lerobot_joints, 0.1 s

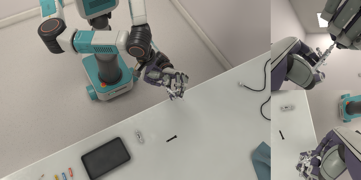R joints 107 16 -84 66 -83 84 15, 671 17 1123, 64 53 -55, -49 -28 -83, 1, tips 18 34 104, 18 63 105, 6 36 87, -8 31 78, -18 32 70. L joints 31 -6 -10 93 -41 -9 75, 710 51 1080, 89 -44 -12, -34 -46 -82, 21, tips 15 -29 122, 23 -65 123, 6 -66 123, -8 -29 64, -17 -31 56. Torso joints 368. Camera 1019 -265 1928, -42 20 -89, 45 89 -1
{"right_j1.pos": 106.8, "right_j2.pos": 16.3, "right_j3.pos": -83.8, "right_j4.pos": 65.8, "right_j5.pos": -83.4, "right_j6.pos": 83.8, "right_j7.pos": 15.0, "right_grip.pos": 1, "right_thumb_x.pos": 17.9, "right_thumb_y.pos": 33.5, "right_thumb_z.pos": 104.4, "right_index_x.pos": 18.1, "right_index_y.pos": 63.1, "right_index_z.pos": 104.7, "right_middle_x.pos": 6.1, "right_middle_y.pos": 36.0, "right_middle_z.pos": 86.6, "right_ring_x.pos": -8.4, "right_ring_y.pos": 31.4, "right_ring_z.pos": 78.3, "right_little_x.pos": -18.3, "right_little_y.pos": 32.1, "right_little_z.pos": 70.2, "left_j1.pos": 31.5, "left_j2.pos": -5.9, "left_j3.pos": -10.0, "left_j4.pos": 92.9, "left_j5.pos": -41.2, "left_j6.pos": -9.0, "left_j7.pos": 75.2, "left_grip.pos": 23, "left_thumb_x.pos": 14.7, "left_thumb_y.pos": -29.0, "left_thumb_z.pos": 122.4, "left_index_x.pos": 23.1, "left_index_y.pos": -64.9, "left_index_z.pos": 122.6, "left_middle_x.pos": 5.5, "left_middle_y.pos": -65.6, "left_middle_z.pos": 123.2, "left_ring_x.pos": -7.6, "left_ring_y.pos": -28.7, "left_ring_z.pos": 63.9, "left_little_x.pos": -16.9, "left_little_y.pos": -30.8, "left_little_z.pos": 56.4, "t1.pos": 368.5}

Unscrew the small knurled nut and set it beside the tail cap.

{"right_j1.pos": 103.3, "right_j2.pos": 17.2, "right_j3.pos": -78.3, "right_j4.pos": 60.9, "right_j5.pos": -74.9, "right_j6.pos": 82.5, "right_j7.pos": 25.7, "right_grip.pos": 1, "right_thumb_x.pos": 17.9, "right_thumb_y.pos": 33.5, "right_thumb_z.pos": 104.4, "right_index_x.pos": 18.5, "right_index_y.pos": 63.2, "right_index_z.pos": 103.8, "right_middle_x.pos": 6.2, "right_middle_y.pos": 36.3, "right_middle_z.pos": 87.2, "right_ring_x.pos": -8.4, "right_ring_y.pos": 31.4, "right_ring_z.pos": 78.0, "right_little_x.pos": -18.0, "right_little_y.pos": 32.8, "right_little_z.pos": 70.5, "left_j1.pos": 31.4, "left_j2.pos": -5.9, "left_j3.pos": -10.1, "left_j4.pos": 93.0, "left_j5.pos": -41.2, "left_j6.pos": -9.1, "left_j7.pos": 75.2, "left_grip.pos": 6, "left_thumb_x.pos": 18.2, "left_thumb_y.pos": -52.1, "left_thumb_z.pos": 114.1, "left_index_x.pos": 21.8, "left_index_y.pos": -54.1, "left_index_z.pos": 119.9, "left_middle_x.pos": 5.1, "left_middle_y.pos": -53.9, "left_middle_z.pos": 119.1, "left_ring_x.pos": -7.7, "left_ring_y.pos": -28.6, "left_ring_z.pos": 62.9, "left_little_x.pos": -16.1, "left_little_y.pos": -30.8, "left_little_z.pos": 57.0, "t1.pos": 368.5}
